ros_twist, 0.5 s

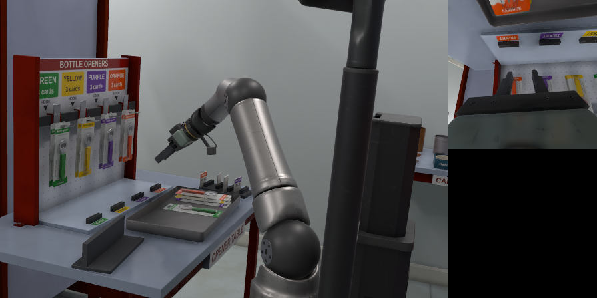R 568 -506 912, 70 2 -71, -4 100 -2, 40. Base. Camera -153 1003 1279, 32 -93 -19, -94 -34 7

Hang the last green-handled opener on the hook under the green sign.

twist: {linear: {x: -0.230, y: 0.128, z: -0.098}, angular: {x: -0.11, y: 1.83, z: 0.08}}
gripper: {position: 0.040}
cmd_vel: {linear: {x: 0.000, y: 0.000}, angular: {z: 0.000}}
